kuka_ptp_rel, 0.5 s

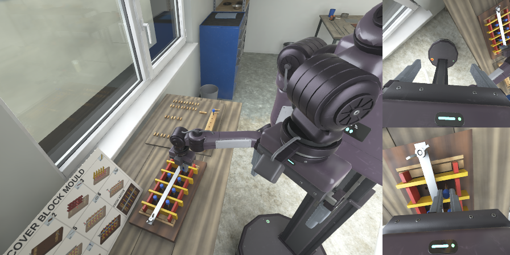R joints -2 -1 38 92 13 -90 100, 350 -467 84, -1 0 -100, -49 87 0, 14. L joints 159 4 -126 110 -34 55 -157, 376 -24 520, 0 0 -100, 0 -100 0, 110. Torso joints 895. Base. Camera 602 56 854, -38 -64 -66, -84 55 -5

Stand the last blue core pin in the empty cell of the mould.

R: PTP_REL {A1 -0.05, A2 -0.36, A3 0.30, A4 0.23, A5 -0.08, A6 0.44, A7 -0.23}
R: GRIP(26.3)
